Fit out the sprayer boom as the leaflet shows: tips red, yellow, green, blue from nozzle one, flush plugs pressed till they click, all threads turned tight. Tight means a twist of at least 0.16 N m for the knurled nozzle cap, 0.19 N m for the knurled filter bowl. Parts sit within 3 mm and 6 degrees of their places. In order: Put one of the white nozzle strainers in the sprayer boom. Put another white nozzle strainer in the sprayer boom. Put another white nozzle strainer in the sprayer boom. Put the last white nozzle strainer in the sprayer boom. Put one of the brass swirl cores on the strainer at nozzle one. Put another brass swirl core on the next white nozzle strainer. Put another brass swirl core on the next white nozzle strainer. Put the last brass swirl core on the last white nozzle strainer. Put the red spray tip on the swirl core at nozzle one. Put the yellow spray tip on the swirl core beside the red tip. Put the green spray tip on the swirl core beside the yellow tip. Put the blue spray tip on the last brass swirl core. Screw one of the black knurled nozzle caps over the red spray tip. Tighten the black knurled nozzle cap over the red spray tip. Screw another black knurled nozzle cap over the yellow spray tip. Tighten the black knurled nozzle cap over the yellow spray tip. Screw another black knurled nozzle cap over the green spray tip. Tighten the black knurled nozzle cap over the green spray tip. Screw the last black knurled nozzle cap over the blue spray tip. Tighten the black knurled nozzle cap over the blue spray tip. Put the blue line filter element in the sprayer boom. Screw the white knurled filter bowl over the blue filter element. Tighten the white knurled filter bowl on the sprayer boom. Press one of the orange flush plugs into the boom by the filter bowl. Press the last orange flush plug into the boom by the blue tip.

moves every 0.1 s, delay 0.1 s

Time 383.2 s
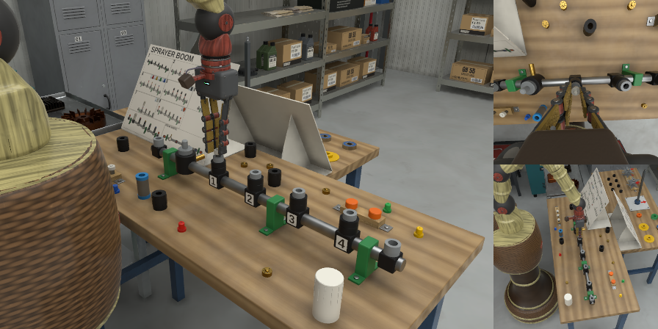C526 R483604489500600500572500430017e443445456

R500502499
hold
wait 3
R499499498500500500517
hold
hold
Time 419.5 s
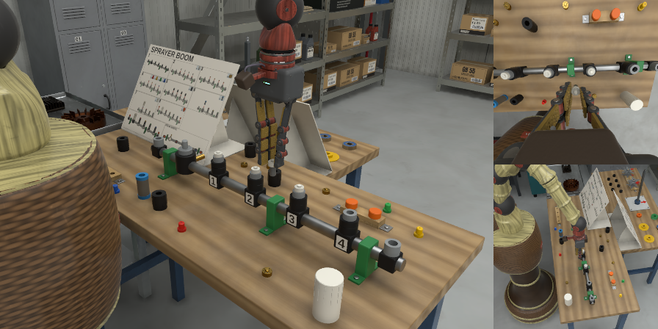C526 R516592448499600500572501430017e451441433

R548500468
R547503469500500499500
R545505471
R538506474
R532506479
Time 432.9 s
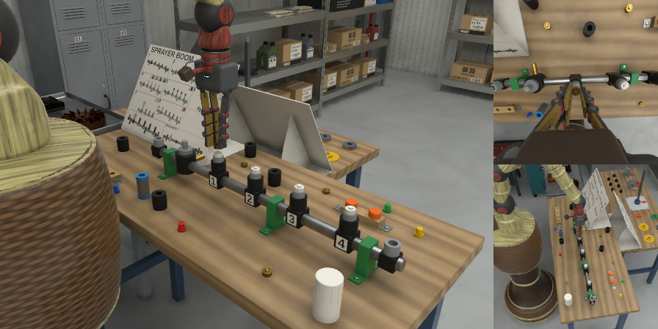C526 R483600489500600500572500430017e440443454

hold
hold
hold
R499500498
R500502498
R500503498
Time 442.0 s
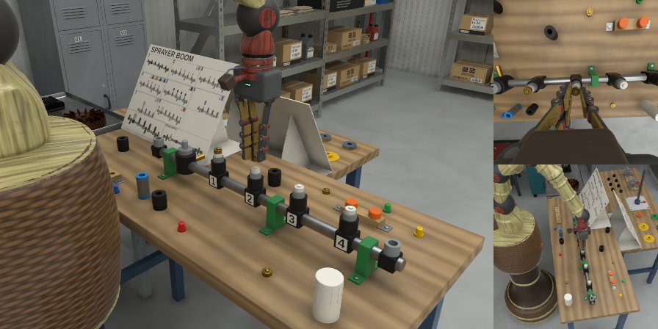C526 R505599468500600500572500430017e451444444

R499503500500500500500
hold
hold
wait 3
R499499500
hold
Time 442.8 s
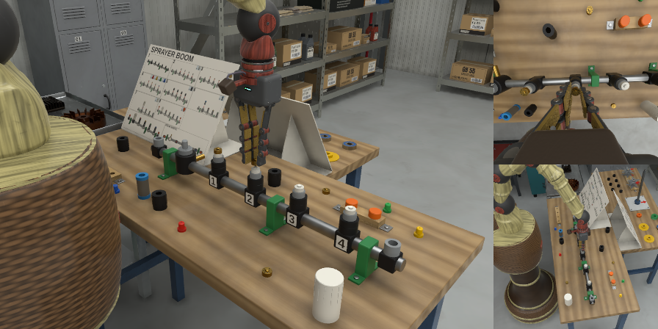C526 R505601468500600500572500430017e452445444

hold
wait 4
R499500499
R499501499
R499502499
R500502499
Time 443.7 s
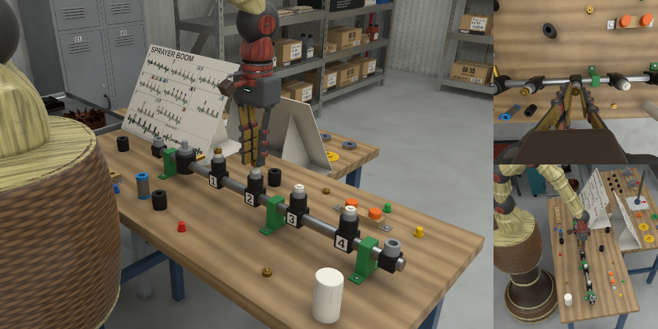C526 R505602469500600500572500430017e453446445

R499502499
R499502499
R499502499
hold
R500500499
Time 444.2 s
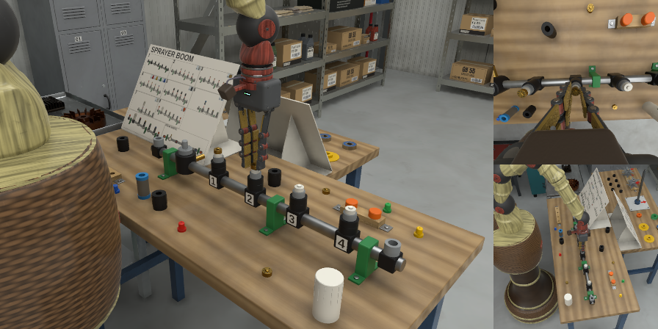C526 R505604468500600500572500430017e454447445

hold
hold
R499499500500500500518
hold
hold
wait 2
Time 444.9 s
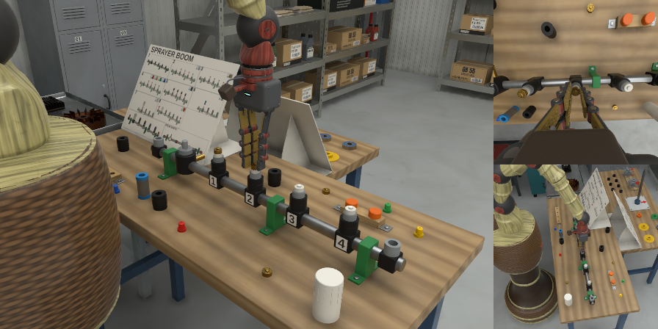C526 R505604469500600500572500430018e454447445

hold
hold
hold
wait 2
R500491499
R500484499
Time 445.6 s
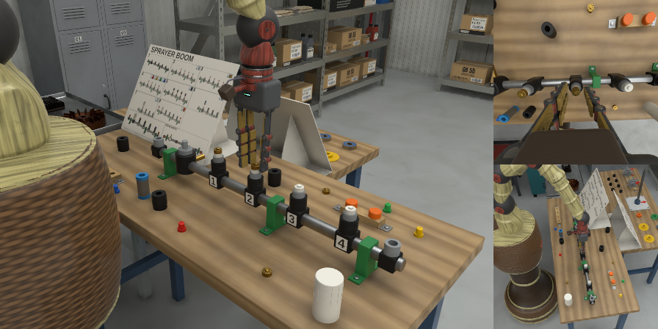C526 R505604469500600500572500430035e454447445

R503479501
R506482504
R513487508
R519494511
R526501515
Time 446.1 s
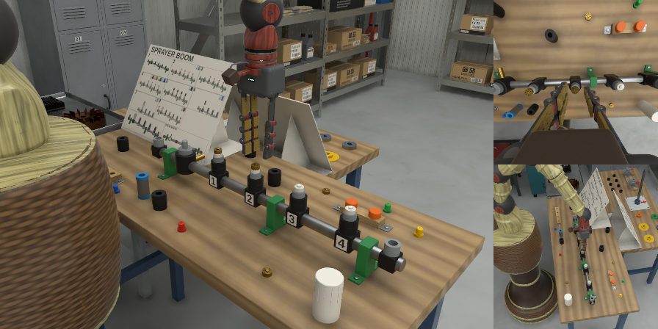C526 R508596470500600500572500430035e451444444

R531508519
R535517522
R538526523
R539531523
R539533524
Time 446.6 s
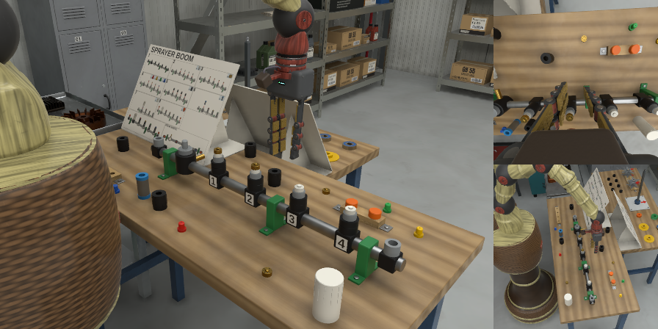C526 R524603481499600499572500430035e464454451

R538532524
R536532523
R533528520
R528525517
R521520513
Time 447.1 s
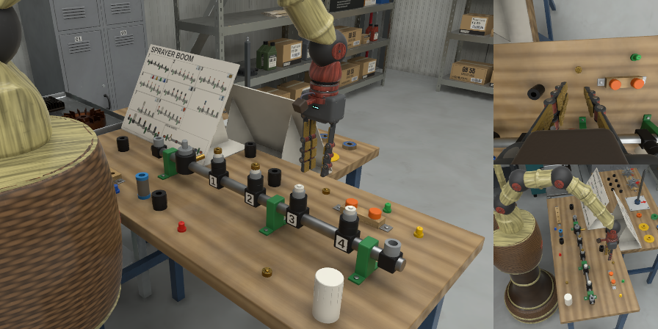C526 R544620493499600499572500430035e479475460

R513516508
R505510503
R501506500
hold
hold
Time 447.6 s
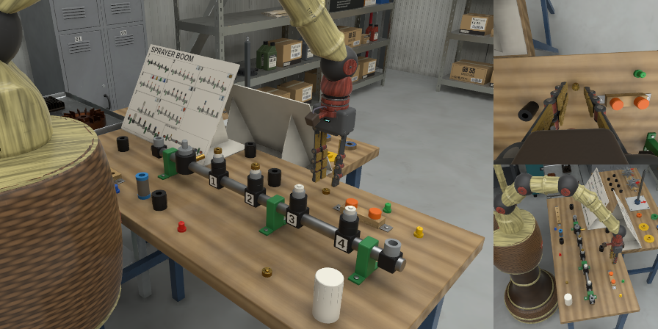C526 R551628497500600500572500430035e484485463

hold
hold
R499504500
R500509500
R499512500
R500510499
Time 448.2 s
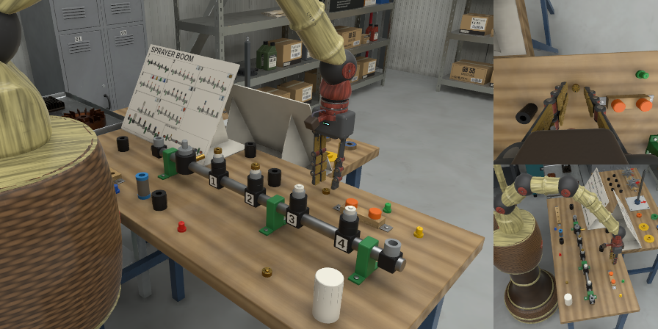C526 R551630497500600500572500430035e484487464

R499507499
R499504499
hold
hold
R499498499500500500465
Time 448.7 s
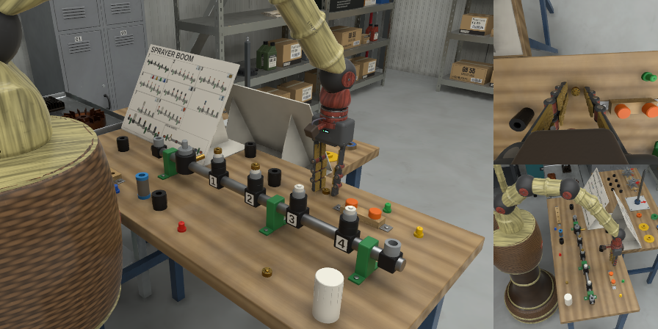C526 R551634497500600500572500430035e485489464

hold
hold
hold
hold
hold
hold
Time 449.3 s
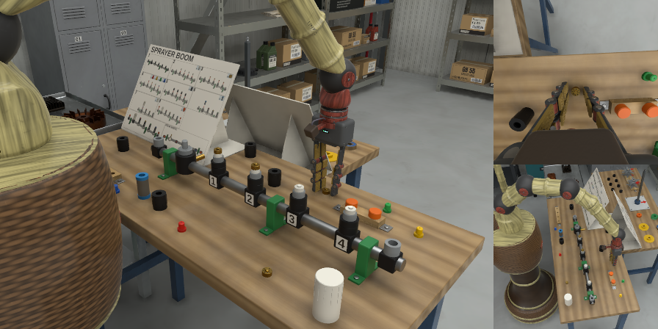C526 R551634497500600500572500430029e485489464

hold
hold
hold
hold
hold
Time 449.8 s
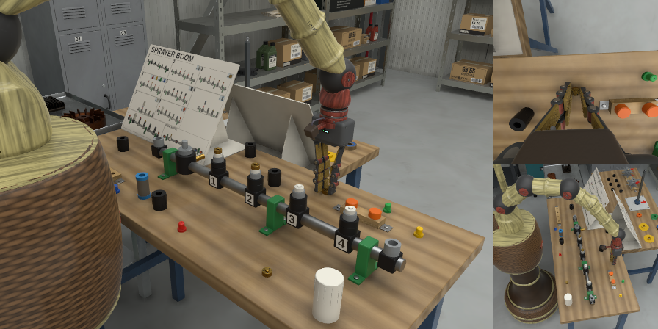C526 R551634497500600500572500430017e485489464

R499491499
R499483497
R496475491
R491473482
R488472476
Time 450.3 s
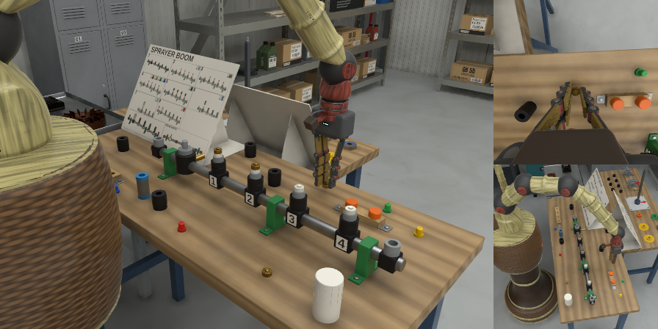C526 R550628495500600500572500430017e484485463

R486473472
R484472466
R481469461
R479466457
R478465456
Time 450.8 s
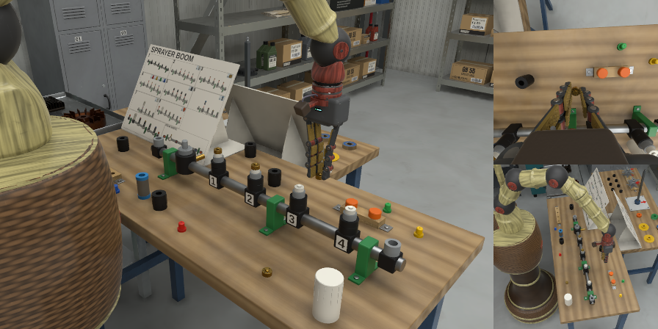C526 R542614478501600501572500430017e477469453

R479468457
R481471460
R483477466
R485482470
R486489472
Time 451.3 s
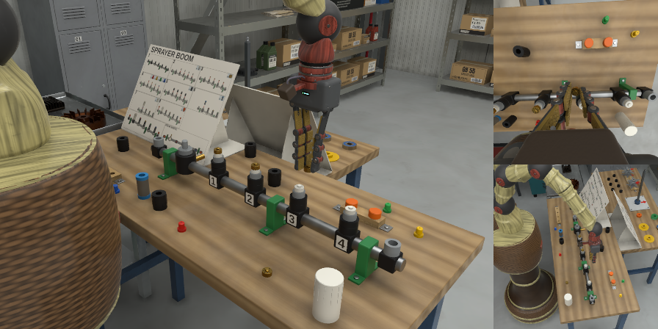C526 R532600458500600501572500430017e466453440

R487493473
R489500479
R492504486
R495507493
R498506498
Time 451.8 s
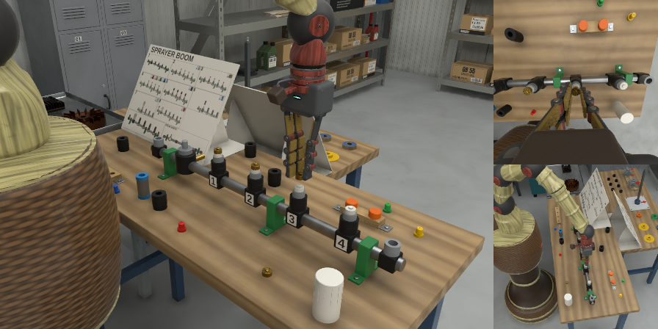C526 R527599448500600500572500430017e463449434

hold
hold
hold
hold
hold
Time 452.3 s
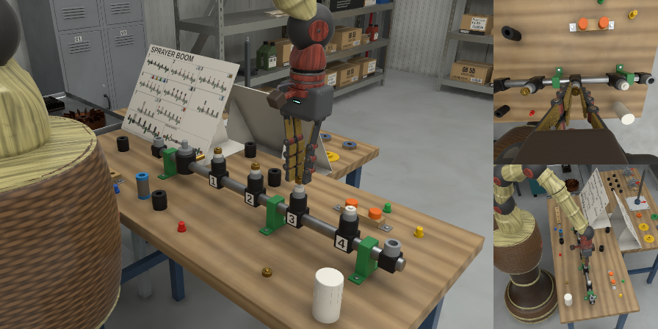C526 R527601448500600500572500430017e463450434

hold
hold
R498499501
hold
R498498500
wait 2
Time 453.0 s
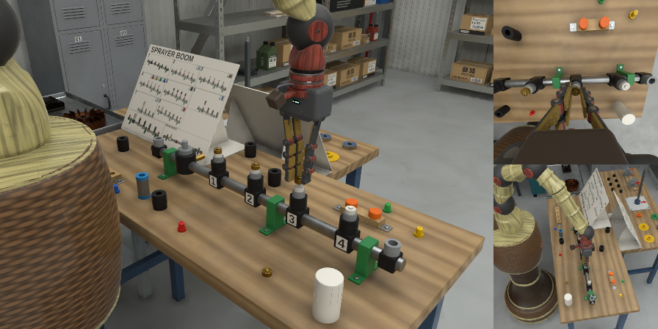C526 R527601448500600500572500430017e463450434

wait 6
R499500500
R499501500
R499502500
R499502500
R499502500
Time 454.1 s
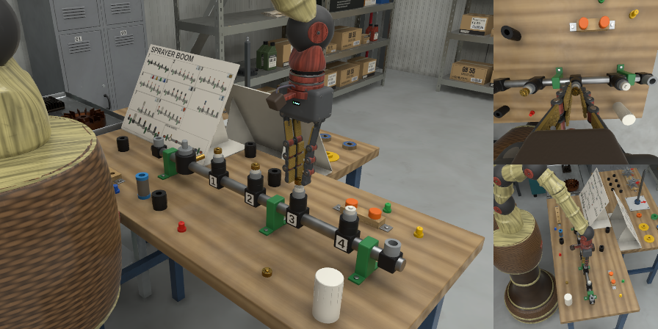C526 R527602448500600500572500430017e464450434

R499501500
R499501500
R498501500
hold
hold
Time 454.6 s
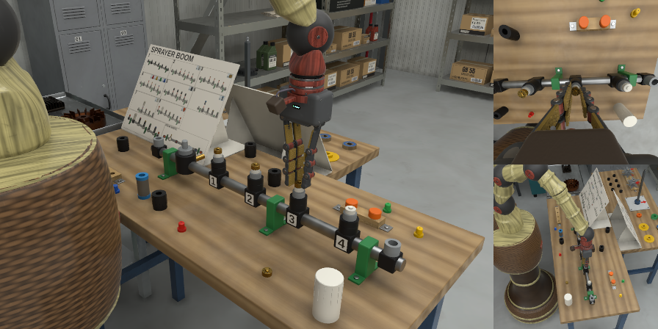C526 R527603448500600500572500430017e465451434

hold
R499498500500500500518
hold
hold
hold
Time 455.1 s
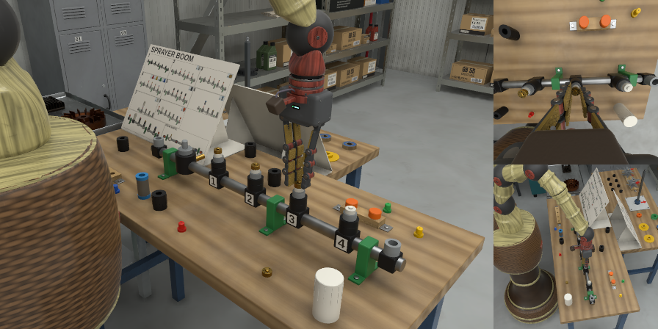C526 R527603448500600500572500430017e465451434

hold
hold
R499499500
hold
hold
hold
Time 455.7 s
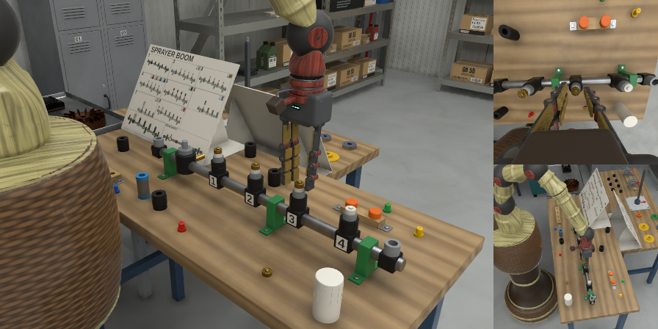C526 R527604448500600500572500430035e465452434

R499491500
R498484499
R497480496
R493483492
R492488487
R489493482
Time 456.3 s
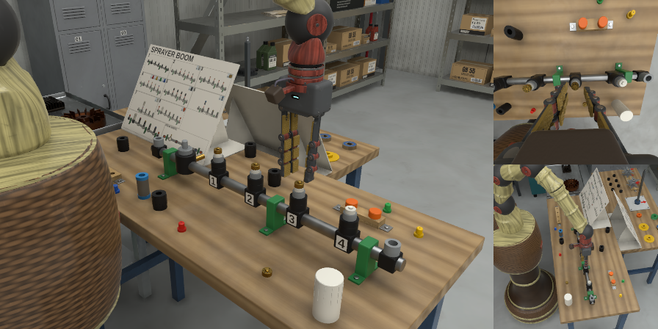C526 R526598446500600500572500430035e461448433

R485502476
R484509472
R481522470500500500500
R482532470
R481541470
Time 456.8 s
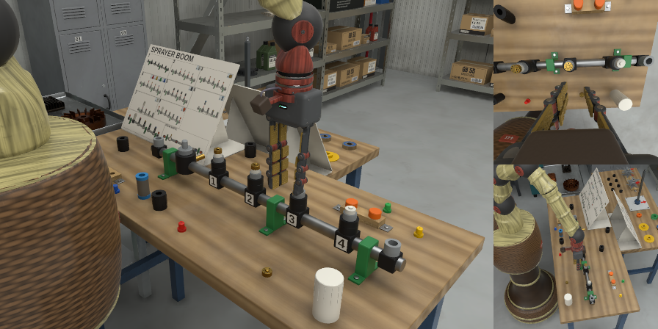C526 R520599436500600500572500430035e459447427

R483543472
R484539475
R486533479
R490525485
R492519491
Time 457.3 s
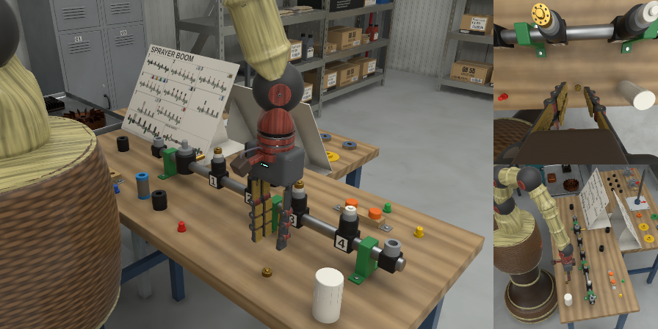C526 R512621421500600500572501430035e468457420

R497512496
R498508499
hold
hold
hold
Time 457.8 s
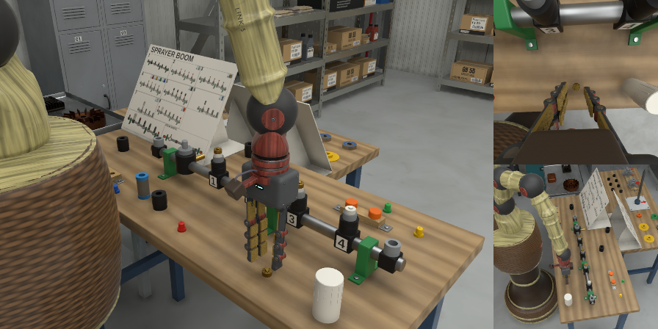C526 R510628418500600500572500430035e472462419

hold
R499504500
R500509499
R500512499
R500511500
R499508501
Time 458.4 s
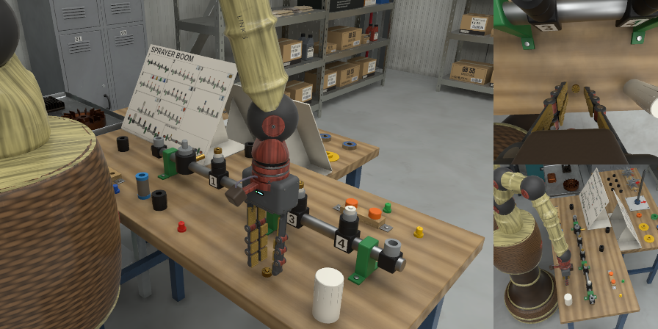C526 R510632418500600500572500431035e474465418

R498504501
R499500500
hold
R499499500500500500465
hold
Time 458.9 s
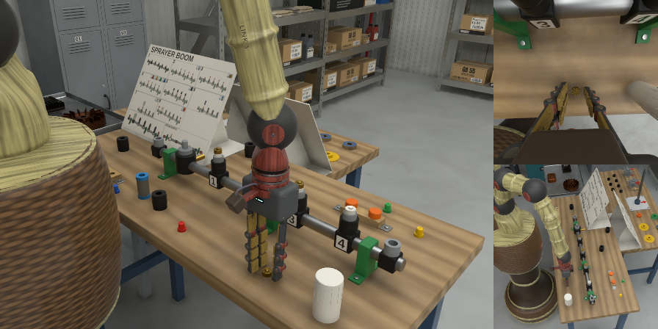C526 R510634418500600500572500430035e475467418

hold
hold
hold
hold
hold
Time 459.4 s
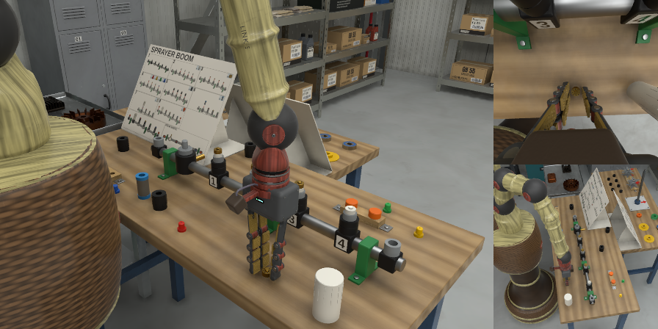C526 R510635418500600500572500430023e475467418

R499498500
hold
hold
hold
hold
R499491500
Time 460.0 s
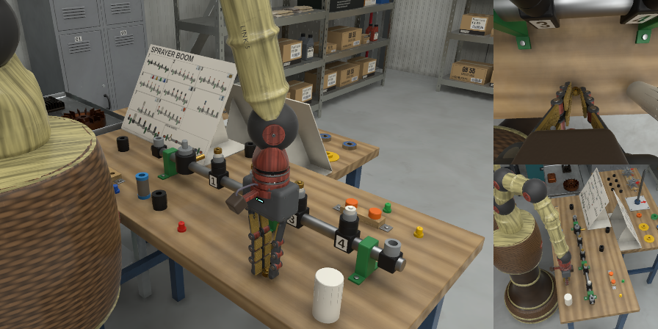C526 R510635418500600500572500430017e475467418

R501483501
R508473502
R515468504
R523465506
R527464507
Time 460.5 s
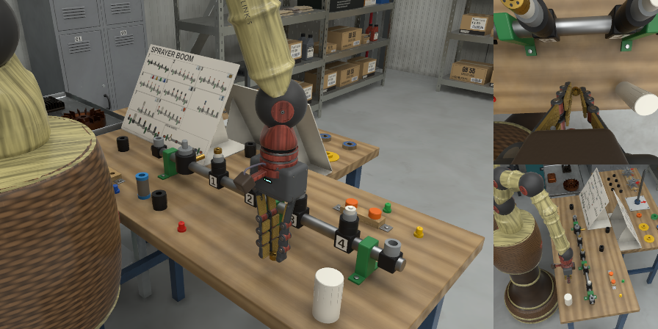C526 R515624419500600500572500430017e471461419

R531461508
R535458508
R535460508
R533465508
R528474508
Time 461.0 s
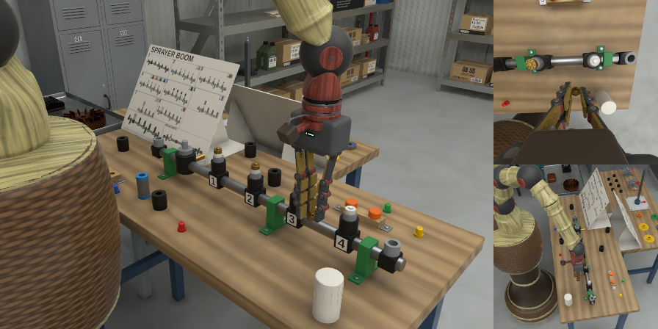C526 R532605423500600500572500430017e468453421

R525482507
R525488506
R525493506
R521499505
R513505504
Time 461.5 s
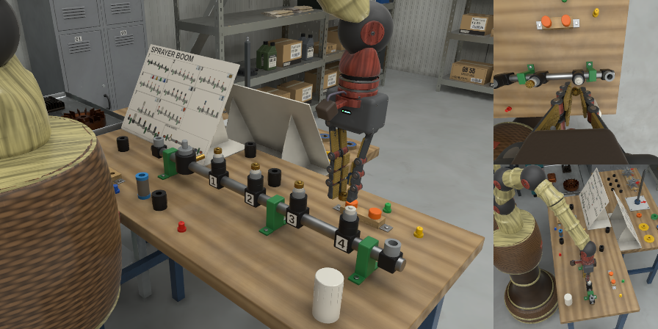C526 R546598426499600500572500430017e472454423

R505506502
R501504501
hold
R498500500
hold
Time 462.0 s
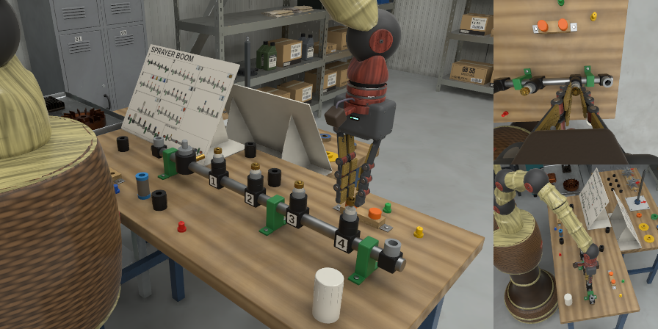C526 R549601427500600500572500430017e475458423

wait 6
R498498501
hold
hold
hold
hold
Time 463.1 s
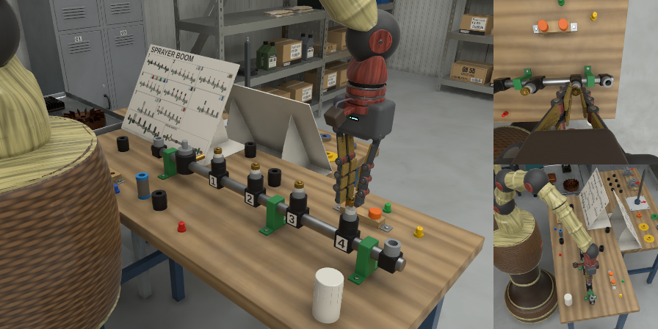C526 R548601427500600500572500430017e475458423

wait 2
R499499500
R499500501
R499502501
R498502501
R498502500
R499501500
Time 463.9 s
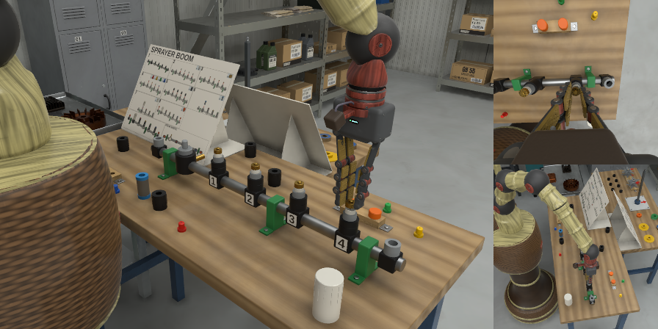C526 R548602427500600500572500430017e475458423

R499501500
R498501500
hold
hold
R499499500500500500518
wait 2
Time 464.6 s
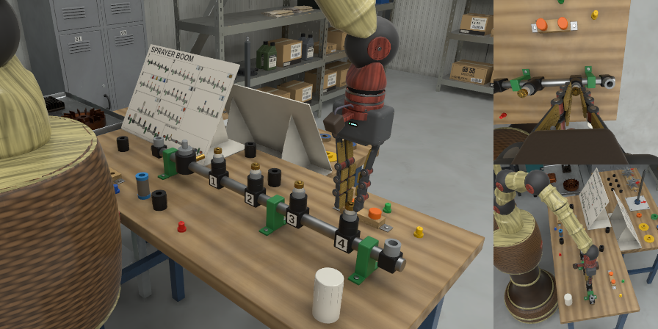C526 R548604427500600500572500430017e476459423

hold
hold
hold
hold
hold
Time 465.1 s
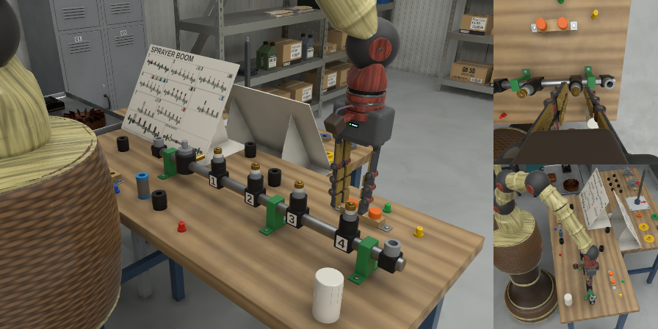C526 R549604427500600500572500430035e476459423

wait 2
R498491501
R498484501500500499497
R495479502
R489481502
R484486505
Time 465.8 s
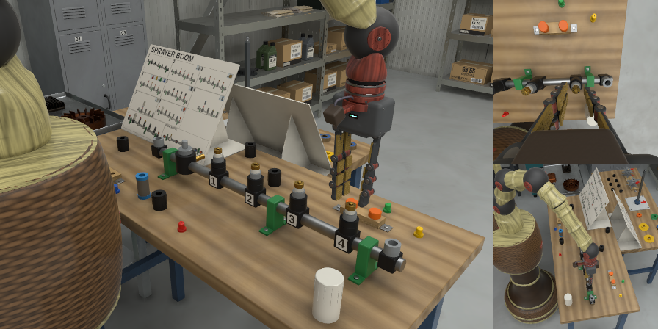C526 R548599427501600500572500430035e473456423

R478491507
R470495510
R463496512
R454498514
R449501516
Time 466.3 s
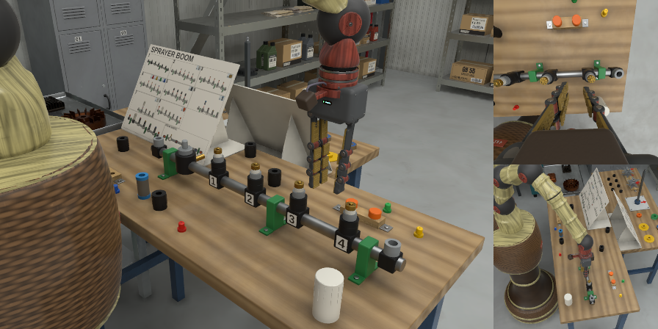C526 R538595431501600500572499430032e465449425

R447507517
R448513517
R450518516
R451521516
R451522516
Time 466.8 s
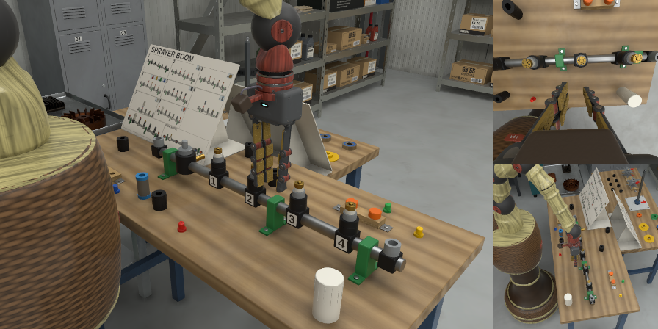C526 R510601440501600500572499430032e454444430

R450523515
R451522515
R451523515
R452522515
R453522514
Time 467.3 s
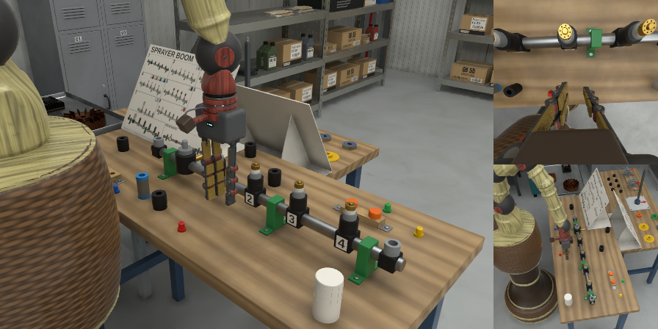C526 R486613448501600500572499430032e450447437

R458519512
R465517510
R476514507
R485512504
R492509501
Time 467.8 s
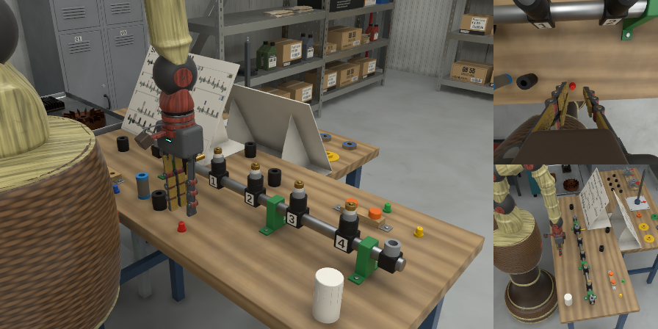C526 R466623454501600500572499430032e449452446

R497506500e502508503
R499503499e501506501
Re500503500
R500498499
hold
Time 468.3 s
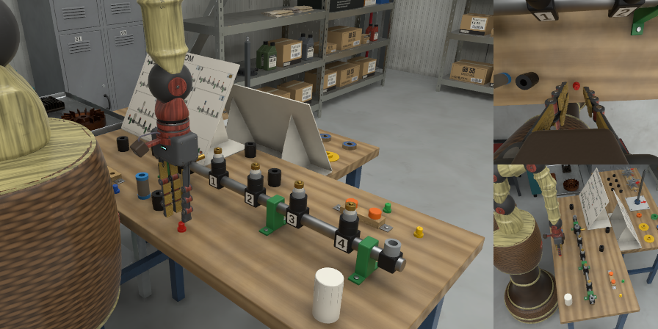C526 R464627455500600500572500430032e450455447

hold
hold
R500499499
R501500498
hold
hold
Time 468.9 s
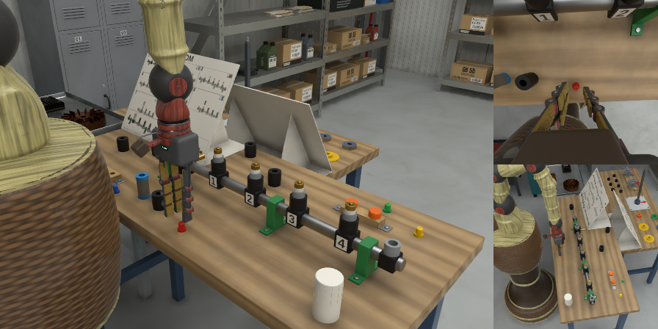C526 R465627455500600500572500430032e450455447

hold
R500503499
R500509499
R500512499
R500511499
R500508499
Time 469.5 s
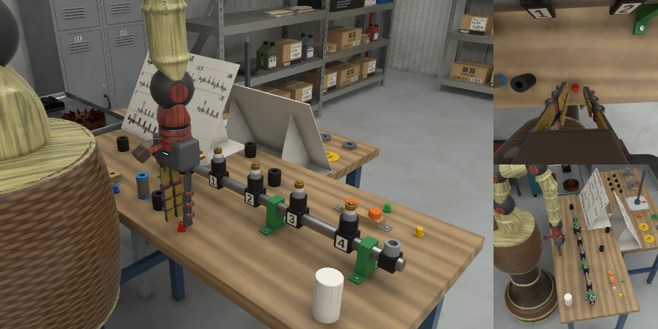C526 R465630455500600500572500430032e453458448

R499505499
hold
hold
R500499499
R500499499500500500468
hold
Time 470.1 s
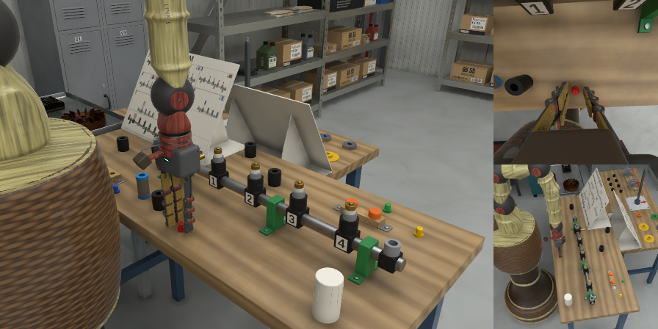C526 R465633455500600500572500430032e455461449

hold
hold
hold
hold
hold
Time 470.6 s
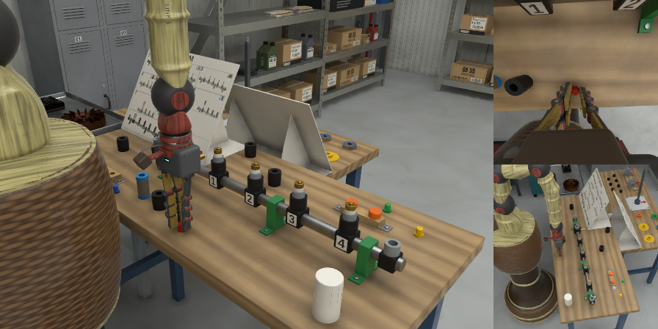C526 R465633455500600500572500430012e455461449

hold
hold
hold
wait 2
R500491499
R501483501
